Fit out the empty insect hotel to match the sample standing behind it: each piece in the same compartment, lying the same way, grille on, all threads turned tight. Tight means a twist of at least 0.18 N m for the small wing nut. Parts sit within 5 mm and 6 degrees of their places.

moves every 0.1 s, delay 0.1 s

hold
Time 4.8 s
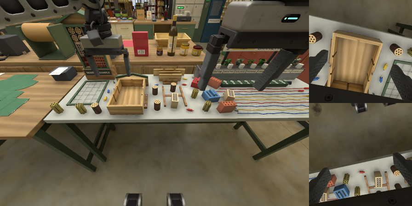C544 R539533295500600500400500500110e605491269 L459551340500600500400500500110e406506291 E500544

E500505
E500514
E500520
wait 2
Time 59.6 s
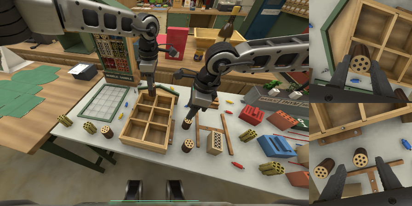C548 R534584310495600501527500596052e603514287 L495575341503600500485500401035e435504302 E500549

R503508497 L500508500
hold
hold
hold
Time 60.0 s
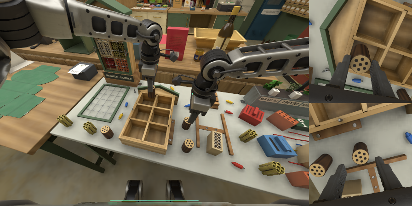C548 R536587309500600500527500596052e602514288 L495579342500600500485500401035e437506303 E500549

L500500500
L499502501
L499503501
L499505500
L500505500
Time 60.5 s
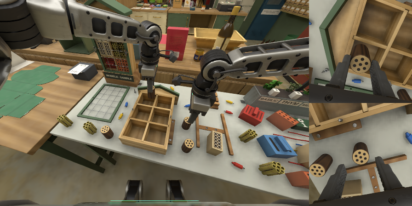C548 R536587309500600500527500596052e602514288 L495580342500600500485500401035e437506303 E500549

L500506500
L501505500
L500504500
L500502500
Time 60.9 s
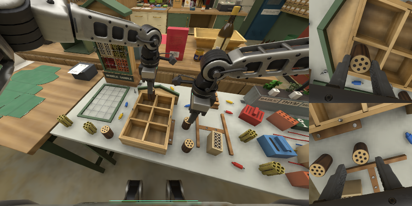C548 R536587309500600500527500596052e602514288 L495582342500600500485500401035e437507304 E500549

hold
hold
R500505500 L501508500
R500511501 L501515500
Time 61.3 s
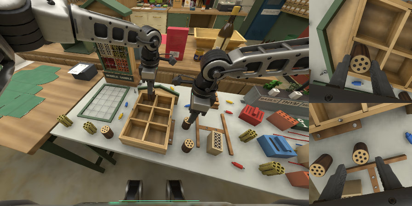C548 R536588309500600500527500596052e602514288 L495583342500600500485500401035e437508304 E500549

R500518501 L501520501
R500521500e495508505 L501520501
R500518500e496505504 L500516500
R500512500500500500500 L500510500
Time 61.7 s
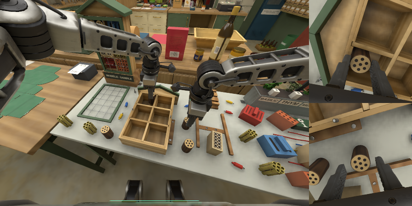C548 R536595309500600500527500596052e601517289 L495591342500600500485500401035e438512305 E500549

R500506500 L500505500
hold
L500500500
R500500500500500500477 L500500500500500500510
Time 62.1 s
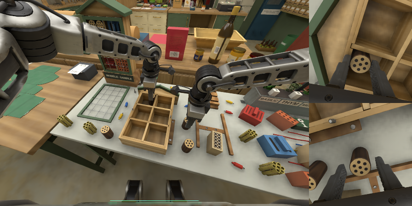C548 R536598309500600500527500596052e601518290 L495593343500600500485500401035e438513305 E500549

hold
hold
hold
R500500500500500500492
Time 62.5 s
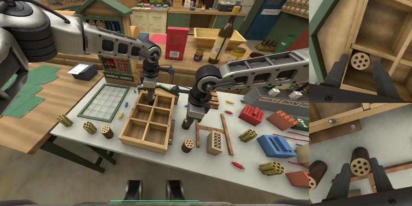C548 R536598309500600500527500596035e601518290 L495593343500600500485500401045e438513305 E500549

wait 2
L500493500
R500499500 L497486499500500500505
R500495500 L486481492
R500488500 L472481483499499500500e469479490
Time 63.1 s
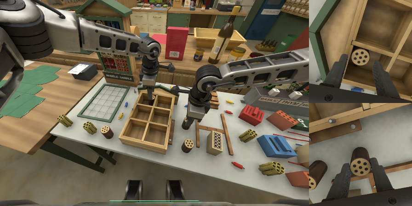C548 R536597309500600500527500596035e601518290 L494589342500600500485500401050e438512305 E500549

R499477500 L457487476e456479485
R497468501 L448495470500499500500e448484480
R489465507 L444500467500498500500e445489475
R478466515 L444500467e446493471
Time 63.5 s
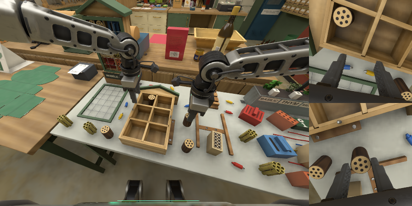C548 R535587310500600500527500596036e602514289 L475585331500600501487501401050e420504299 E500549

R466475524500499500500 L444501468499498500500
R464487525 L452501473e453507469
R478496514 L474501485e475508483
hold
